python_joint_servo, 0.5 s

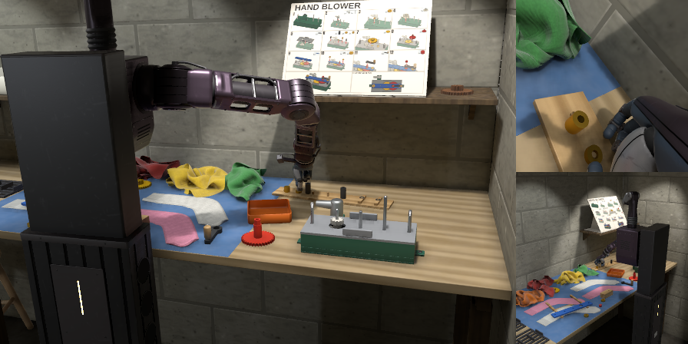R joints 77 60 -118 72 109 -14 -16, 534 -365 19, 0 0 -100, 96 28 0, 17, tips 14 19 90, 14 61 91, 5 36 62, -8 34 56, -18 33 50. Torso joints 706. Base. Camera -1067 -664 579, 92 25 -29, 25 -97 -4
arm.servo_j([1.338, 1.041, -2.061, 1.254, 1.902, -0.240, -0.277])
arm.gripper.move(0.017)
arm.move_thumb(0.014, 0.019, 0.090)
arm.move_index(0.014, 0.061, 0.091)
arm.move_middle(0.005, 0.036, 0.062)
arm.move_ring(-0.008, 0.034, 0.056)
arm.move_little(-0.018, 0.033, 0.050)
torso.move(0.706)
base.move(0.000, 0.000, 0.000)

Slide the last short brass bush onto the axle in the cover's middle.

arm.servo_j([1.273, 1.025, -2.014, 1.217, 1.934, -0.228, -0.330])
arm.move_ring(-0.008, 0.034, 0.055)
